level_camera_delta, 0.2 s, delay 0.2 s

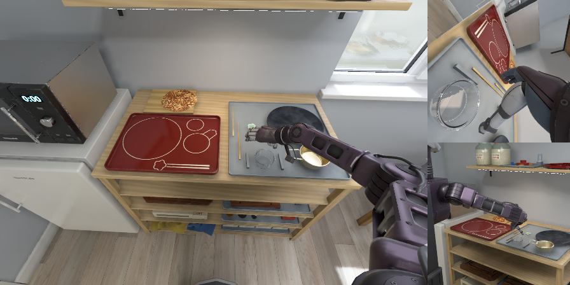R 187 575 504, 5 89 45, -95 -10 31, 81, tips 13 -17 99, 18 96 100, 3 97 102, -11 97 98, -24 95 81. Base. Head -10 48. Camera 1484, 0 75 66, 100 0 0

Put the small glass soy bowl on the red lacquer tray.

R514505461t500499501i500500501m500500500l500500500
